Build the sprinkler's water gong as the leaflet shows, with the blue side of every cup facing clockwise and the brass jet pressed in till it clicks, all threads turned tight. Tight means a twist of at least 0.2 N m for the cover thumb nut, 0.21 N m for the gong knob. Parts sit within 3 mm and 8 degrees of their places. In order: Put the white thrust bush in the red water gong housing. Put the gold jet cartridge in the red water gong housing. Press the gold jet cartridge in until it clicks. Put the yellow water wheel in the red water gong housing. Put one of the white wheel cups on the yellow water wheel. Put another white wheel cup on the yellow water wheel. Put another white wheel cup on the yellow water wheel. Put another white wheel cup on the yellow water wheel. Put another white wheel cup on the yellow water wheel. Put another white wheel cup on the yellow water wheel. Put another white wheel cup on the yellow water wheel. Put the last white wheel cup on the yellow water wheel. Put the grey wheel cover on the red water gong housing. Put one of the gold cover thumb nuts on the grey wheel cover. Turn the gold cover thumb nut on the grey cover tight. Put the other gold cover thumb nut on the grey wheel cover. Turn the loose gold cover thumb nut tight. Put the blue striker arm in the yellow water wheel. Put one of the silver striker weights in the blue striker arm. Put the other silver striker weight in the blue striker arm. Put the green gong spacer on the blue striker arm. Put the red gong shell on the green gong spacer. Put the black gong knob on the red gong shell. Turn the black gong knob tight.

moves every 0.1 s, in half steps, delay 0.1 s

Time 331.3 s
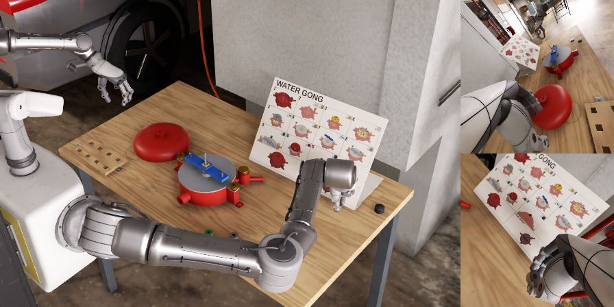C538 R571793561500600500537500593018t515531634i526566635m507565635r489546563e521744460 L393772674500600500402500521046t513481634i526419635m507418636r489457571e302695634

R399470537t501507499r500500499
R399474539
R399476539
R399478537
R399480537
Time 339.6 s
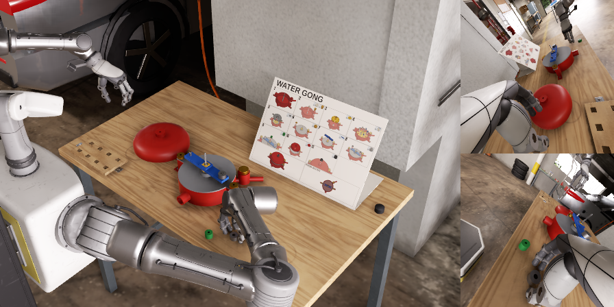C538 R495812548500600500437500578042t514522634i526580636m507580636r489543571e517746444 L393772675500600500402500521046t513481634i526419635m507418636r489457571e302695634

hold
Rt500501501i500497500m500498500
Rt501504501i500494500m500495500
Ri500494500m500495500
Rt501505500i500493500m500495500
Rt501506500i500493500m500495500
Ri500493500m500495500
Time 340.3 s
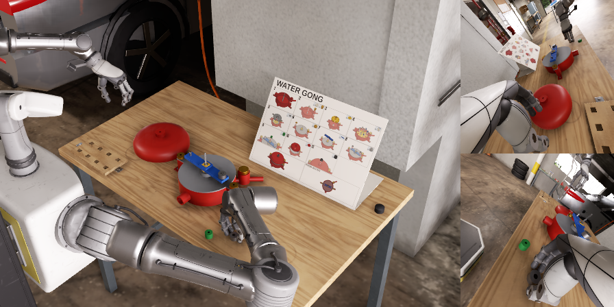C538 R495812548500600500437500578030t515527635i526572636m507573636r489543571e517746444 L393772675500600500402500521046t513481634i526419635m507418636r489457571e302695634

Rt501505500i500493500m500494500
Rt501505500i500493500m500494500
Rt500501500m500494500
Rt500504499i499496499m500499499
Rt501509497i499496498m500498498r500500498
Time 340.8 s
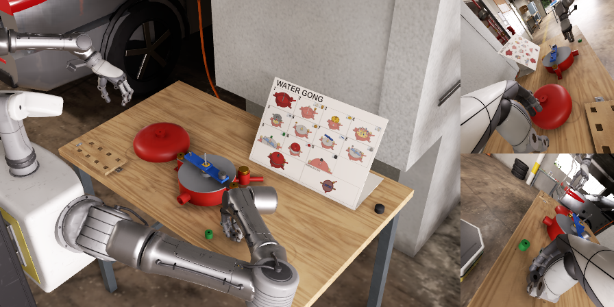C538 R495812548500600500437500578019t515530635i526564637m507566636r489543571e517746444 L393772675500600500402500521046t513481634i526419635m507418636r489457571e302695634

Rt501511497r500500497
Rt501510498i499495499m499496499r500500497
R498488500t501509498i499494498r500500497
R496474498t501509498r500500497
R481456494
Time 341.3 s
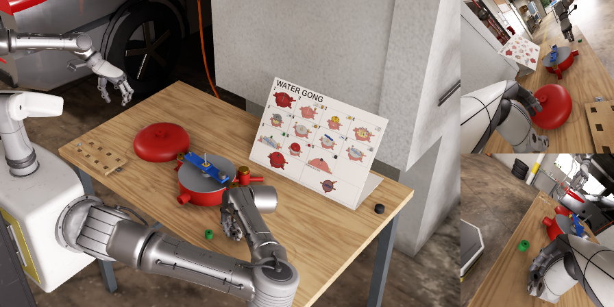C538 R495810548500600500437500578017t515532634i526564636m506567636r489544567e517745444 L393772675500600500402500521046t513481634i526419635m507418636r489457571e302695634

R463442493t501509498r500500497
R445434513
R435434538
R433446562t501509498r500501498
R437458576
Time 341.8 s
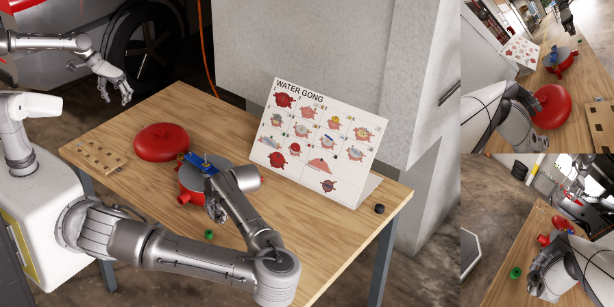C538 R483795553501600500438500578017t515532634i526564636m506566636r489544564e519741448 L393772674500600500402500521046t513481634i526419635m507418636r489457571e302695634

R441466586
R446470589t500509498r500502499
R450476591
R452478593
R457482596e486504612
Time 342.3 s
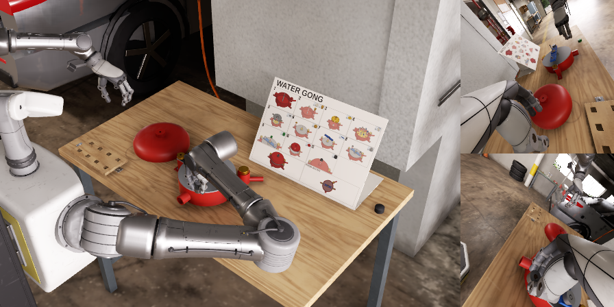C538 R468787578500600499437501578017t515531634i526564636m506566636r489546561e521747477 L393772675500600500402500521046t513481634i526419635m507418636r489457571e302695634

R463484598t500509498
R469486601t500509498
R475488601t500509498
R487492598t500509498
R496494593t500509498
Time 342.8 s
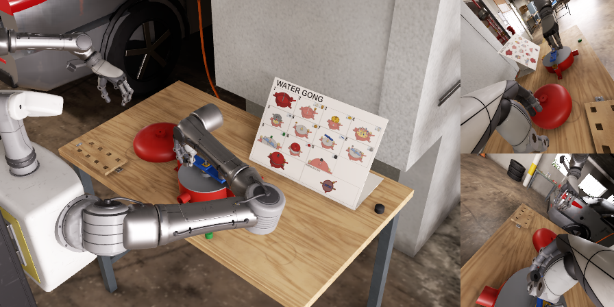C538 R458783605500600499437501578017t515531634i526564636m506566636r489546561e514747507 L393772675500600500402500521046t513481634i526419635m507418636r489457571e302695634

R508496570t500509498
R516496545t500509498
R514498519t500509498
R506498501t500509498
Rt500509498
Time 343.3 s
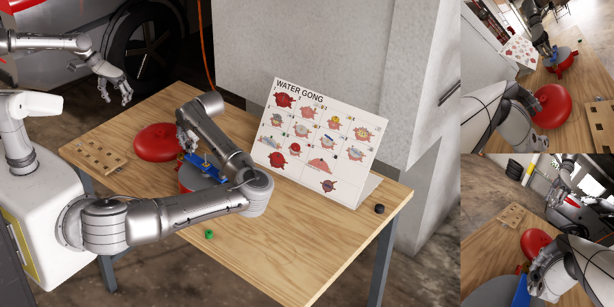C538 R460783620500600499437501578017t515531634i526564636m506566636r489546561e508745520 L393772675500600500402500521046t513481634i526419635m507418636r489457571e302695634

Rt500509498
Rt500509498
Rt500509498
Rt500509498
R502498496t500509498
Rt500509498
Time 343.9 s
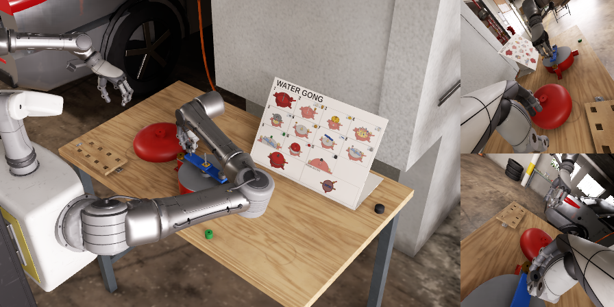C538 R460783620500600500437500578017t515531634i526564636m506566636r489546561e508746520 L393772675500600500402500521046t513481634i526419635m507418636r489457571e302695634

Rt500509498
Rt500509498
Rt500509498
R500500498502500500500t499509498
R500506496504500498500t499509498
R502516496t499509498
R502522496t499509498
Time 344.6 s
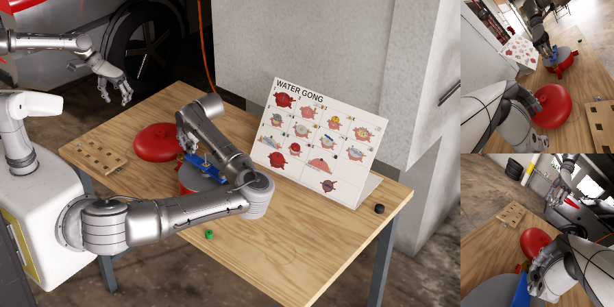C538 R460784620501600501437500578017t515531635i526564636m506566636r489546561e508746520 L393772675500600500402500521046t513481634i526419635m507418636r489457571e302695634

R500522498t499509498
R500518498t499509498
R500512496t499509498
R500504496t499509498
Rt499509498
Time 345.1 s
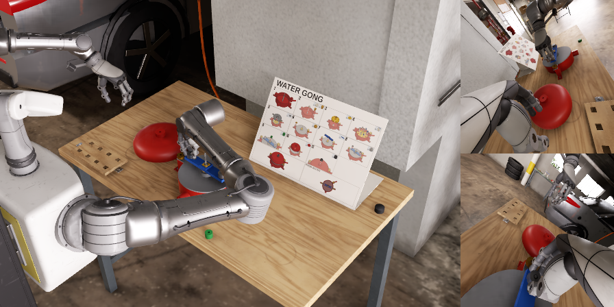C538 R460789620501600501437500578017t515531635i526564636m506566636r489546561e508750519 L393772675500600500402500521046t513481634i526419635m507418636r489457571e302695634

Rt499509498
Rt499509498
Rt499505499i499497499m500498499
Rt500499500i500499500m500499500
Ri500501500m500501500
Rm500501500
Rt500499500i500501500m500501500
Ri500501500m500502500
Rt499495500i500505500m500506500
Rt499491499i499511499m500508499r500498505
Rt498489499i499512500m500509500r500499506
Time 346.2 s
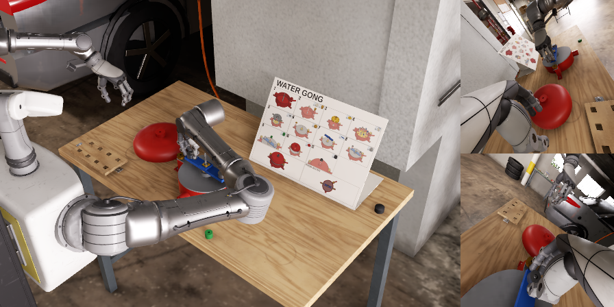C538 R460789620501600501437500578024t515529635i527567636m506570636r489546561e508750519 L393772675500600500402500521046t513481634i526419635m507418636r489457571e302695634

Rt499493500r500499506
Rt500499500i500503500r500499505
Rt501503500
R500492498t501504500r500499502
R500484498
